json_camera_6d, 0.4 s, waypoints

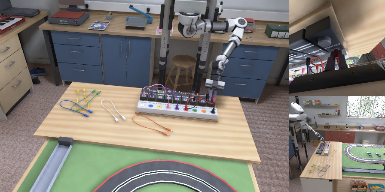R 417 24 1408, -22 97 -12, 95 19 -23, 11. Base. Camera 890, 2 -81 -58
{"arm": {"position": [0.417, 0.024, 1.408], "rotation": [0.203, 0.168, 0.965, 0.954, 0.187, -0.234], "gripper": 0.011}, "base": [0.000, 0.000, 0.000]}

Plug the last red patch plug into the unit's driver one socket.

{"arm": {"position": [0.417, 0.023, 1.408], "rotation": [0.203, 0.168, 0.965, 0.954, 0.188, -0.234], "gripper": 0.028}, "base": [0.000, 0.000, 0.000]}
